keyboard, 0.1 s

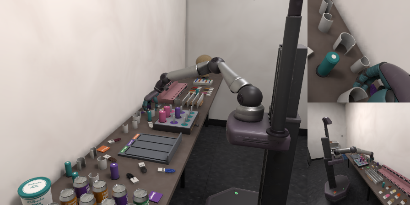R -37 602 1583, 1 100 0, -97 1 -25, 42, tips 15 15 124, 24 71 125, 7 73 125, -10 40 66, -22 39 59. Base. Camera 642, -1 33 94, 100 3 0

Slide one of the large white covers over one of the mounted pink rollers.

> x16 thumb 0 3 -1 index -1 -2 -1 middle 0 -1 -1
